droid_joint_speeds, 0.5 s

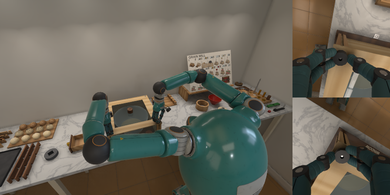R joints 122 10 -74 84 109 -88 -18, 296 179 1067, -1 0 -100, -45 89 0, 18, tips 0 -18 145, 12 16 146, -12 18 147. L joints 83 115 -70 108 -70 89 18, 332 498 1067, 0 0 -100, 100 7 0, 18, tips 0 18 145, 12 -16 146, -12 -17 146. Torso joints 478. Base. Camera -294 490 1687, 77 -30 -56, -38 -92 -4

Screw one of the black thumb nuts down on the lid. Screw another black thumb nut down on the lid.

[0.17, 0.05, -0.20, 0.03, 0.19, 0.20, 2.01, 0.98, 0.000, 0.004, -0.002, 0.000, -0.005, -0.002, 0.000, -0.006, -0.002, -0.04, 0.00, 0.04, 0.00, 0.01, 0.00, -2.09, 0.98, 0.000, 0.000, 0.000, 0.000, 0.000, 0.000, 0.000, 0.000, 0.000, 0.001, 0.000, 0.000, 0.000]
